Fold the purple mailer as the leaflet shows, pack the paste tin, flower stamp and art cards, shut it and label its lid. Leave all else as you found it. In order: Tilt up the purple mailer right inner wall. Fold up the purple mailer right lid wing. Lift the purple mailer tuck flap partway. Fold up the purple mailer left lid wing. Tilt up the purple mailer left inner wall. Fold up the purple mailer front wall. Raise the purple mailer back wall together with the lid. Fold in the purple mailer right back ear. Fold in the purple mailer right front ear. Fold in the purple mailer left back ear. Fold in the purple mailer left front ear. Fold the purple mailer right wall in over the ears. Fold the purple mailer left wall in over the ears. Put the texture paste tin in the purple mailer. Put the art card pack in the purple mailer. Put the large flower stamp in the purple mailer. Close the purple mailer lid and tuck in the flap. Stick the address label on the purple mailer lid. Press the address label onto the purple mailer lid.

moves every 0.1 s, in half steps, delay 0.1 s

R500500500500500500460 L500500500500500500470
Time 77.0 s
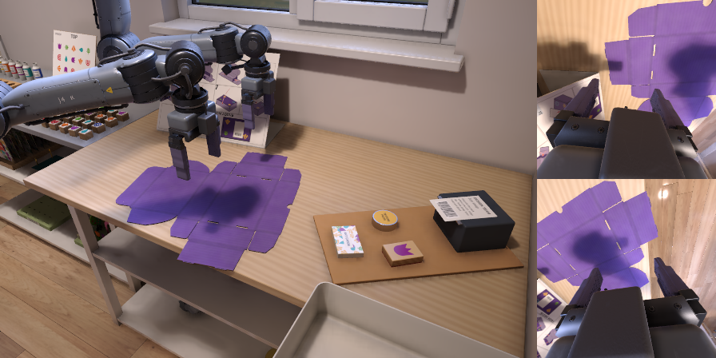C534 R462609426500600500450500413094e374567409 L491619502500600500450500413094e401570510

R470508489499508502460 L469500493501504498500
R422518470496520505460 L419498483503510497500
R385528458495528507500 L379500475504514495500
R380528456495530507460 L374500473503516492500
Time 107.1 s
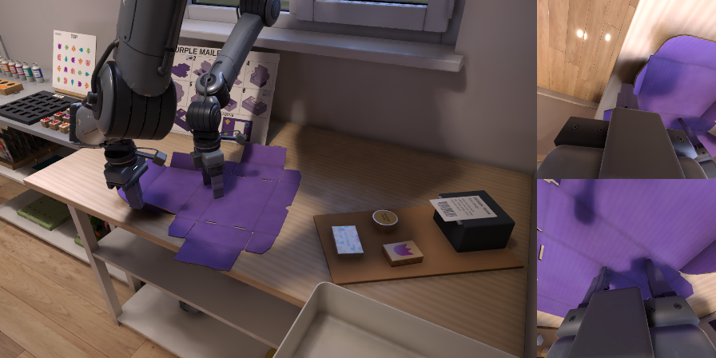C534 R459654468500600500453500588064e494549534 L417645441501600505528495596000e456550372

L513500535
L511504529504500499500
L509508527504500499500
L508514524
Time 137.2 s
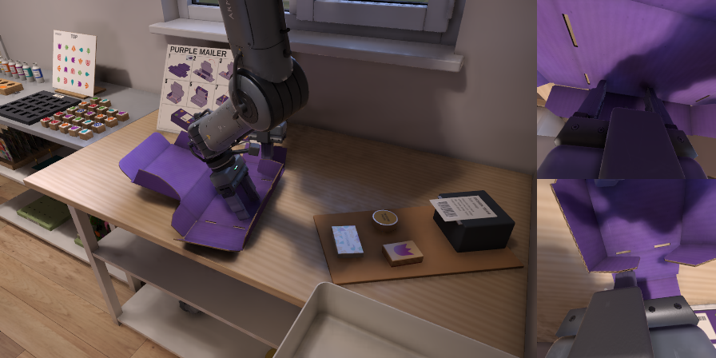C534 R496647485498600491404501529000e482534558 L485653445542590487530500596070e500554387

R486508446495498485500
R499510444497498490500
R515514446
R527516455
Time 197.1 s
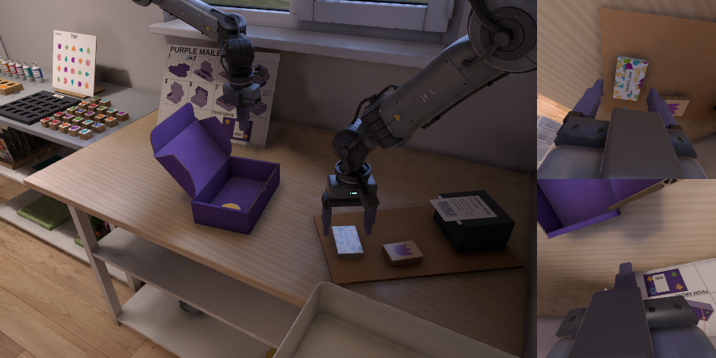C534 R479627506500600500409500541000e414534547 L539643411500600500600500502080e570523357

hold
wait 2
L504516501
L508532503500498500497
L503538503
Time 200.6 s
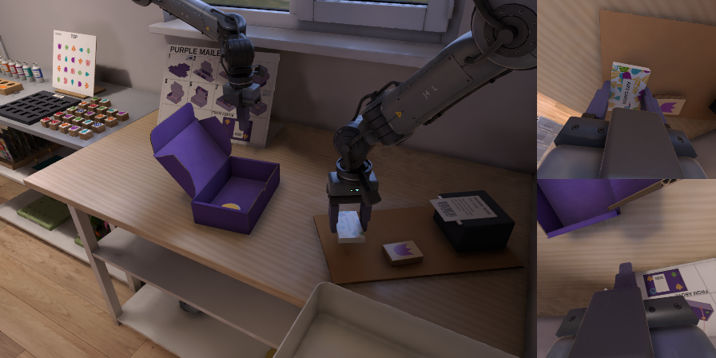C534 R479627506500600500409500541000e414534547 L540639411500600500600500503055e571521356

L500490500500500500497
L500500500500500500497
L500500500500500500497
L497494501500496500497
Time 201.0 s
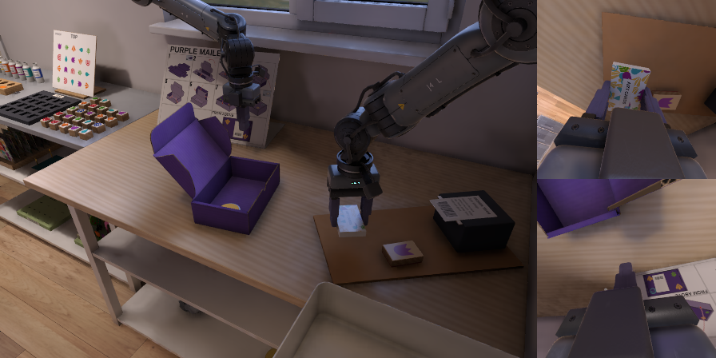C534 R479627506500600500409500541000e414534547 L540637411500600500600500503055e571520355

L484464514499478502497
L470438530499460502500
L449454552500452500500
L428486570500452500500
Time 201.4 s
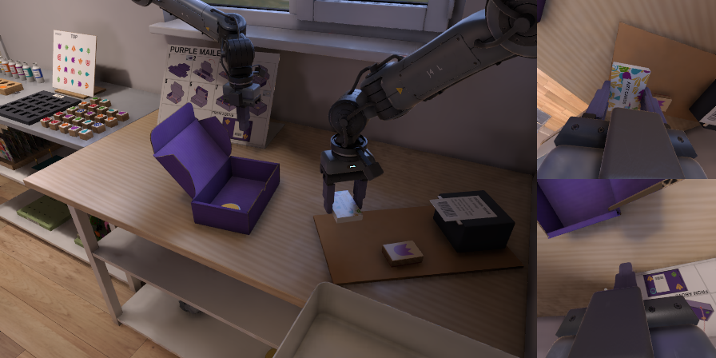C534 R480627506500600500409500541000e414534547 L534628417500600500596500528055e573521359

L418500579500452500500
L419502577500452500500
L420502575500452500500
L420502575500450500500
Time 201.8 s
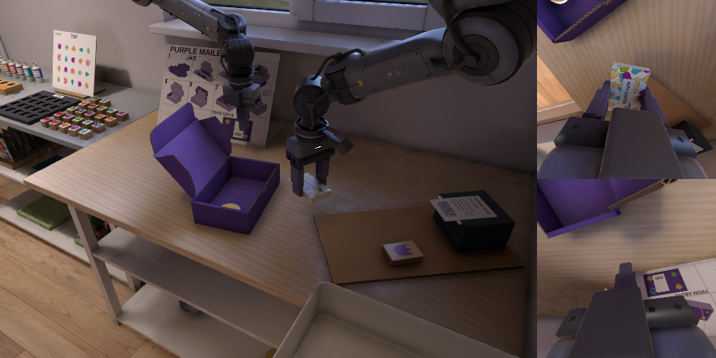C534 R479627506500600500409500541000e414534547 L518628432500600500582500557055e570532373

L420500575500450500500
L420500575500452500500
L419502577500452500500
L421502578498454499500
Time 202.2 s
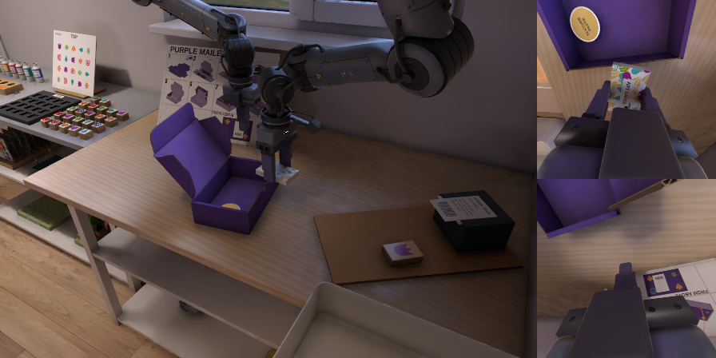C534 R479627506500600500409500541000e414534547 L501629449500600500555500583055e560544395

L420504575498464499500
L423512572500476500500
L441544551
L463574531
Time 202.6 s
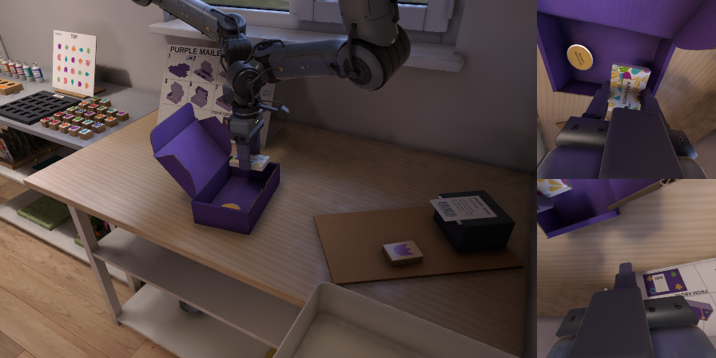C534 R479627506500600500409500541000e414534547 L483631466500600500533500594055e545550416

L484580514501500503497
L496570505501500503497
L504556499
L504544499
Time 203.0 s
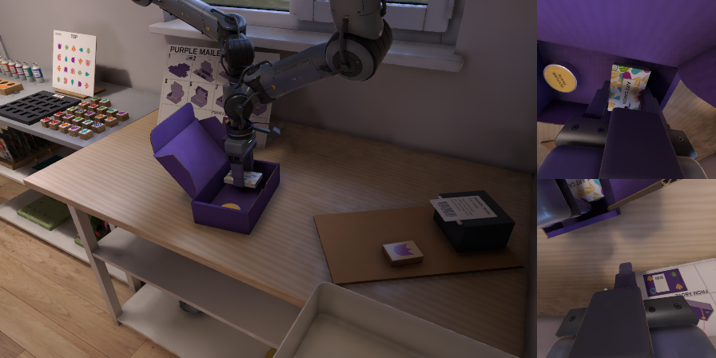C534 R479627506500600500409500541000e414534547 L480648468500600499533501594055e540549425

L503528499502500501497
L498516499500500500511
L501508498
hold
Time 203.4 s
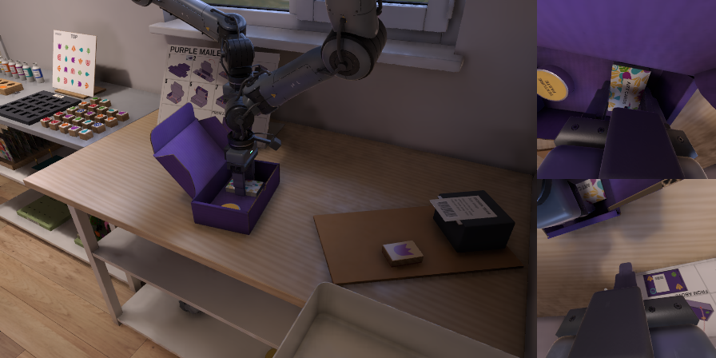C534 R479627506500600500409500541000e414534547 L480653468500600500533501594055e538549427

hold
hold
hold
L500496500
L500478500
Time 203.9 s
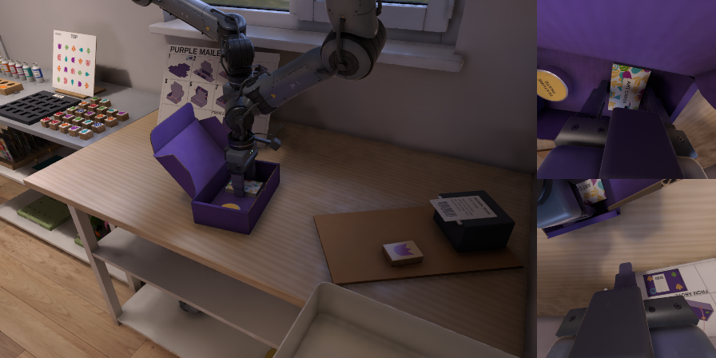C534 R479627506500600500409500541000e414534547 L480653468500600500533501594066e538549427

L500454500
L503426499
L508408496500500500529
L532416477
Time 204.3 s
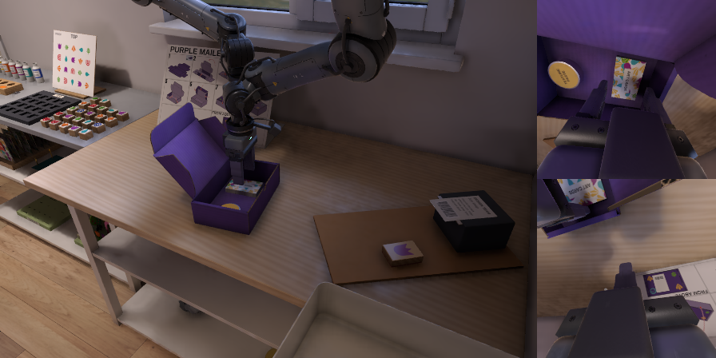C534 R479627506500600500409500541000e414534547 L481641468500600500533500594066e541549424

L561434456
L585464437
L595490426500504500500e582474415
L600500419500514500500
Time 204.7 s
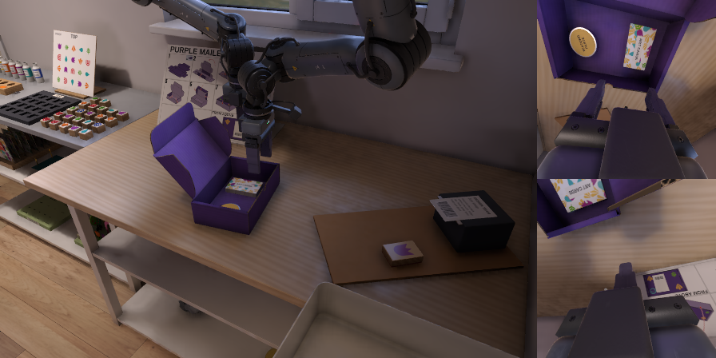C534 R479627506500600500409500541000e414534547 L495629458500600500533500594081e551548412

L598500418498528499500
L598500423500538500500
L598500423500544500500
L600500419500546500500
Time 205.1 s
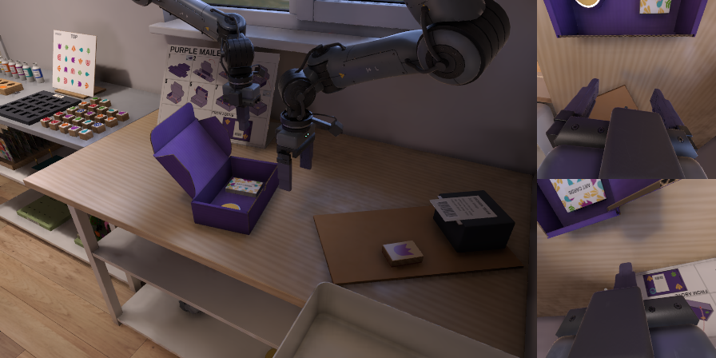C534 R479627506500600500409500541000e414534547 L519629438500600500558500582094e572535384

L598498423500544500500
L598498423500544500500
L598500423500544500500
L598500423500546500500
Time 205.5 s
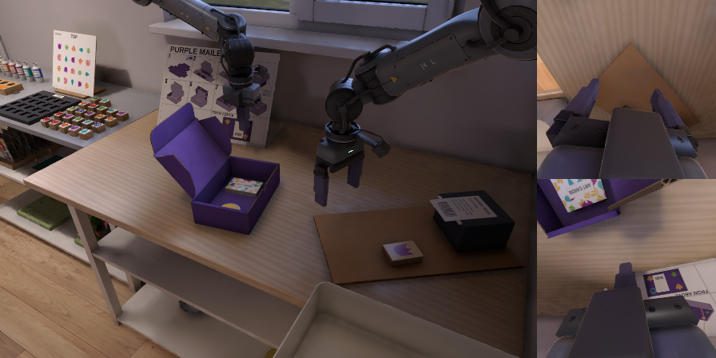C534 R479627506500600500409500541000e414534547 L538628423500600500580500561094e577523368

L598500423500546500500
L598504423500544500500
L592514427501542498500
L565552449501530498500
